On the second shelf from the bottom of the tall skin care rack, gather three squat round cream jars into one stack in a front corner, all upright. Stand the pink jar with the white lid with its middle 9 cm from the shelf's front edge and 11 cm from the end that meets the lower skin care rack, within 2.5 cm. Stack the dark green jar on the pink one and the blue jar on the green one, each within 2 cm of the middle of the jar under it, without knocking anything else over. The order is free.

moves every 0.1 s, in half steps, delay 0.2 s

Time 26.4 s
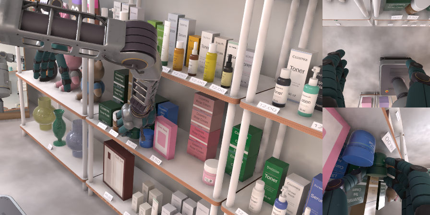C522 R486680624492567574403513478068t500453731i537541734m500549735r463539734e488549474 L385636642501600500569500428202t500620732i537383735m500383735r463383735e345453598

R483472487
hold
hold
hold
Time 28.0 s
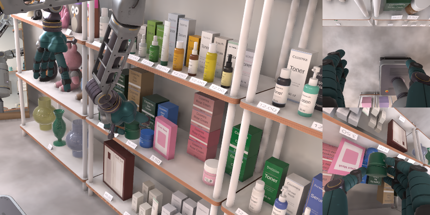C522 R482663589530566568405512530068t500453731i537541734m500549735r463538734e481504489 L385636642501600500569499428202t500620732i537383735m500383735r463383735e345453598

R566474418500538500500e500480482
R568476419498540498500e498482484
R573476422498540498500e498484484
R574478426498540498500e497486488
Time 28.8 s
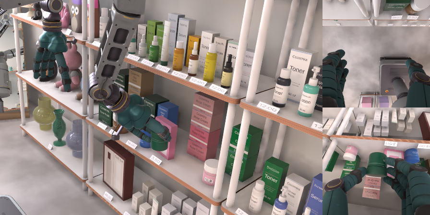C522 R513655555562567541437512576068t500453731i537541734m500549735r463538734e481495479 L385636642501600500569500428202t500620732i537383735m500383735r463383735e345453598

R595494465500540500500e498508517
R600498478500538500500e497516525
R603502494498536498500e498528537
R601506504498534498500e499536541
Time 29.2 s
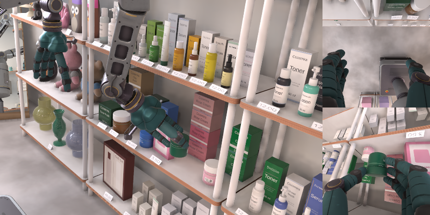C522 R532654545570567523460512591068t500453731i537541734m500549735r463538734e481494479 L385636642501600500569500428202t500620732i537383735m500383735r463383735e345453598

R592508510500532500500e499542543
R584506508502528498500e500544537
R569504507502518498500
R556504504502512498500
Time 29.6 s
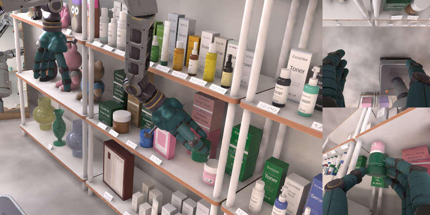C522 R553657544573568504482513598068t500453731i537541734m500549735r463538734e480499486 L385636642501600500569500428202t500620732i537383735m500383735r463383735e345453598

R543506501
R527510500
R512514499
R504510501
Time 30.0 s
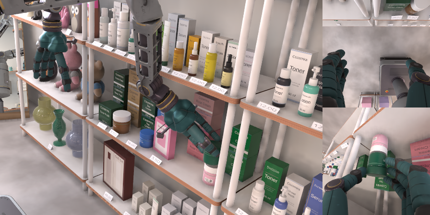C522 R564660545574567498491513599068t500453731i537541734m500549735r463538734e481505490 L385636642501600500569500428202t500620732i537383735m500383735r463383735e345453598

hold
hold
R500502498t500510498i500497499m500489498r500498499
Rt500503500i500499500m500496500r500499500
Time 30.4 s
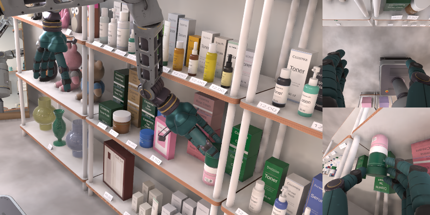C522 R565662545574567499490513599068t500453731i537540734m500549735r463538734e481508490 L385636642501600500569500428202t500620732i537383735m500383735r463383735e345453598

Rt500499500i500501500m500501500r500501500
R498500498t500499500m500502500r500502500
Rt500499499i500502500r500503500
Rt500498499i500503500m500503500r500503500
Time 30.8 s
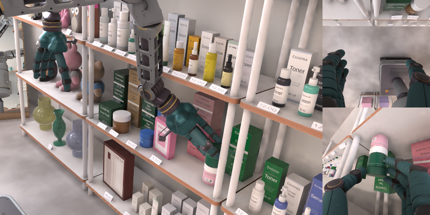C522 R565662545574567499490512599070t500451732i537541734m500549735r463538734e481508490 L385636642501600500569500428202t500620732i537383735m500383735r463383735e345453598

Rt500495500i500509501m500505500r500508501
Rt500490501i500513501m500508500r500515501
Rt500493501m500505500r500513501
Rt500496500m500501500r500508500
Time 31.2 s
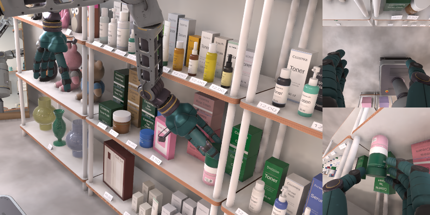C522 R565662545574567499490513599075t500449731i537544734m500552735r463543734e481508490 L385636642501600500569500428202t500620732i537383735m500383735r463383735e345453598

hold
hold
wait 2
R471494498t500498500i500502500m500501500r500502500
R440492499e497494505
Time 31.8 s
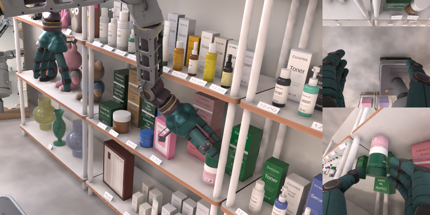C522 R565662545574567499490513599086t500442732i537555735m500556735r463555735e481508490 L385636642501600500569500428202t500620732i537383735m500383735r463383735e345453598

R410494501e494494511
R397498498501500496500e492500520
R387504500501498494500e490508529
R384508501500496492500e489518535
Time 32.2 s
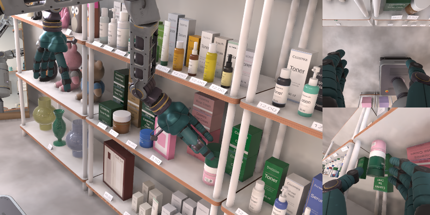C522 R557661545574567500490512599087t500441732i537556735m500556735r463556734e481506491 L385636642501600500569500428202t500620732i537383735m500383735r463383735e345453598

R383510508502496491500e487528544
R385512515502496491500e485536551
R390514531504496489500e478552566
R395516546503494487500e472560576
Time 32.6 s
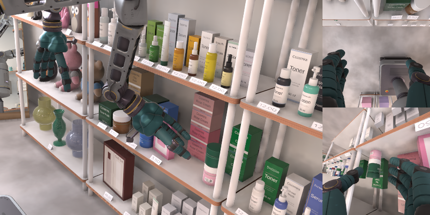C522 R532663546577563504487510599088t500441732i537557735m500557735r463557734e479507496 L385636642501600500569500428202t500620732i537383735m500383735r463383735e345453598

R401516561505492485500e467568581
R410516573507492484500e457570585
R418516582507492486500e451570585
R425516586507492486500e448572579
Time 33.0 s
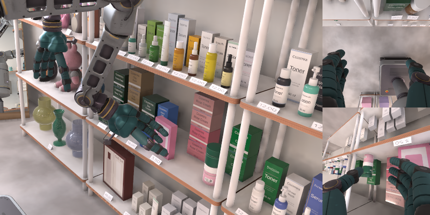C522 R511666555582556510483508598088t500441732i537557735m500557735r463557734e474517508 L385636642501600500569500428202t500620732i537383735m500383735r463383735e345453598

R431514593509490486500e447568573
R435518594507490486500e441570568
R444516596507490486500e437564567
R448518598508492488500e439560559
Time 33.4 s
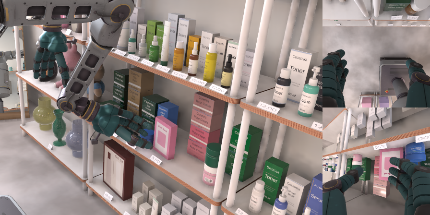C522 R496669573586547517478504598088t500441732i537557735m500557735r463557734e464531524 L385636642501600500569499428202t500620732i537383735m500383735r463383735e345453598

R458518595508492490500e445556547
R468516587508492492500
R478512577507492494500
R483512561505494497500
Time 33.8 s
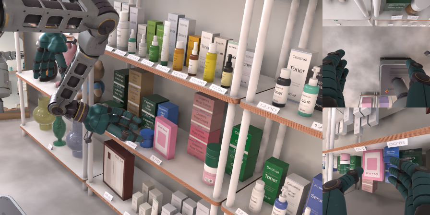C522 R485673593590539522475502597088t500441732i537557735m500557735r463557734e451543537 L385636642501600500569499428202t500620732i537383735m500383735r463383735e345453598

R490504537
R497500513502496500500
hold
R502496498
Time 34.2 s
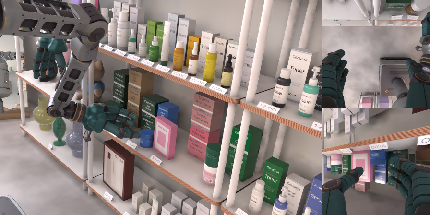C522 R482676606591534525473501596088t500441732i537557735m500557735r463557734e443550543 L385636642501600500569499428202t500620732i537383735m500383735r463383735e345453598

hold
hold
R502496498
hold
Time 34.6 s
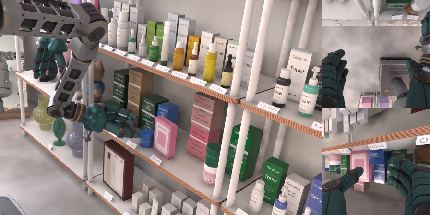C522 R482676606590534527472500596088t500441732i537557735m500557735r463557734e443550543 L385636642501600500569499428202t500620732i537383735m500383735r463383735e345453598

R502496498
hold
hold
R522510505
R541522511
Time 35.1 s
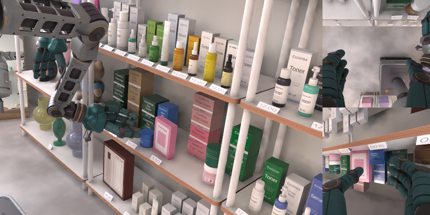C522 R482676606590534527472500596088t500441732i537557735m500557735r463557734e443550543 L385636642501600500569499428202t500620732i537383735m500383735r463383735e345453598

R554530515e508532488
R551528515e513530483
R546520512e510522488
R539512510e508512490
